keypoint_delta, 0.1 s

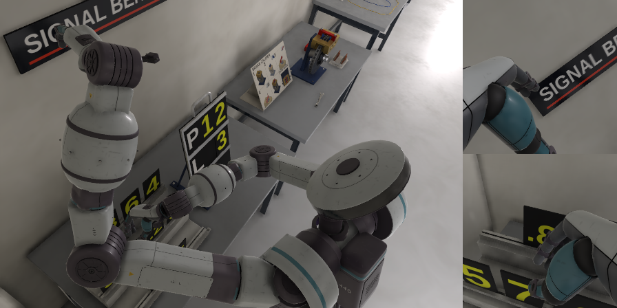R -228 1237 586, -24 91 -35, -83 0 55, 26, tips 21 34 153, 30 81 155, 6 81 155. L -304 549 704, -34 87 36, 59 49 -64, 119, tips 21 14 152, 30 -130 154, 6 -130 154. Camera 1511, 9 77 63, 99 -11 0

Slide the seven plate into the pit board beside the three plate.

R500527499493500504503499498t500504500i499495500m500497500 L500500500
